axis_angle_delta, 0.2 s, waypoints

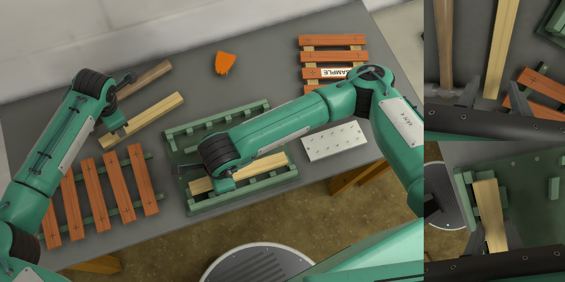R 420 2 64, 0 0 -100, 99 -14 0, 31. L 672 173 71, -1 0 -100, -99 -14 1, 48. Base. Camera 198 132 1060, 30 -16 -94, -45 -89 0

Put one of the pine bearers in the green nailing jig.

right position: -0.2 -0.3 -1.3; rotation: -0.03 0.07 1.00 0.5; gripper: 2.1
left position: 0.0 0.0 0.0; rotation: 0.65 -0.47 0.60 0.8
base: 0.0 0.0 0.0
